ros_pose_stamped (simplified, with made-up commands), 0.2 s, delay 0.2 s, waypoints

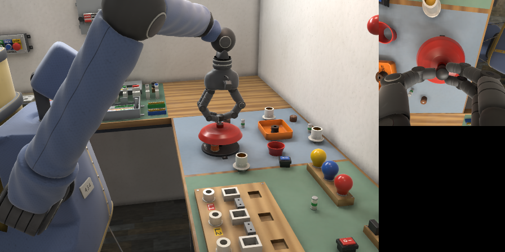R 578 130 109, -4 0 -100, -99 -13 4, 17, tips 0 -22 158, 15 17 160, -15 16 160. Base. Camera 508 -975 571, -3 92 -40, 100 1 -4
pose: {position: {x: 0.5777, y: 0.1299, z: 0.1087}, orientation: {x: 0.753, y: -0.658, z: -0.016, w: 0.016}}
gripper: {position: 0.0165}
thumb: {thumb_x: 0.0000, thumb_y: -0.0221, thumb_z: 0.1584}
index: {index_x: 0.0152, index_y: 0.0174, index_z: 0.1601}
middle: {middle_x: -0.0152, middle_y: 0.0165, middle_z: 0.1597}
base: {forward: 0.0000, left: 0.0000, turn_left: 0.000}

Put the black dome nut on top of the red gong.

pose: {position: {x: 0.5771, y: 0.1278, z: 0.1078}, orientation: {x: 0.750, y: -0.661, z: -0.023, w: 0.019}}
gripper: {position: 0.0012}
thumb: {thumb_x: 0.0000, thumb_y: -0.0178, thumb_z: 0.1570}
index: {index_x: 0.0152, index_y: 0.0117, index_z: 0.1580}
middle: {middle_x: -0.0152, middle_y: 0.0116, middle_z: 0.1568}
base: {forward: 0.0002, left: 0.0001, turn_left: 0.001}
